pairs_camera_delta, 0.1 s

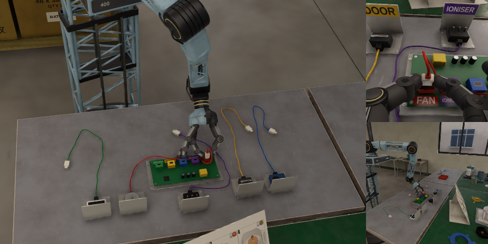R 95 119 1946, 11 99 -13, -99 9 -14, 12, tips 0 -19 175, 30 95 176, 0 17 177, -30 107 171. Camera 1569, 4 -67 -74

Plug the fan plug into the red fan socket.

position x=+0 y=+6 z=+7 rotation rx=+0.4 ry=-0.1 rz=+0.0 grip=-12 thumb thumb_x=+0 thumb_y=+20 thumb_z=-9 index index_x=+0 index_y=+0 index_z=+0 middle middle_x=+0 middle_y=-32 middle_z=-17 ring ring_x=+0 ring_y=+1 ring_z=-1
